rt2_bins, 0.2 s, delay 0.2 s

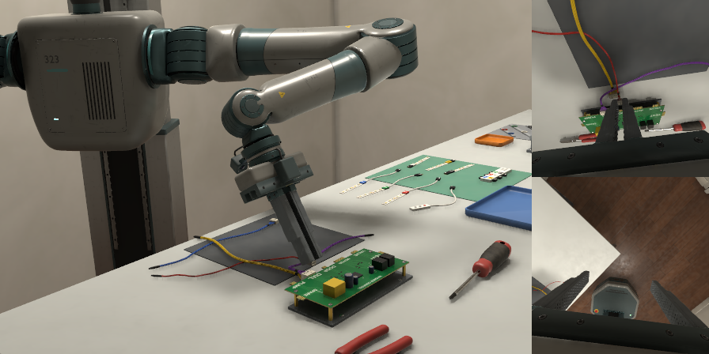R 650 30 293, 0 0 -100, 0 -100 0, 128. L 474 527 39, 28 42 -86, -82 57 1, 9. Camera 1460 634 473, -94 -17 -29, -16 99 -4

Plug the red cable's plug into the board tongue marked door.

0 128 128 128 128 128 128 0 130 130 128 128 128 128 254
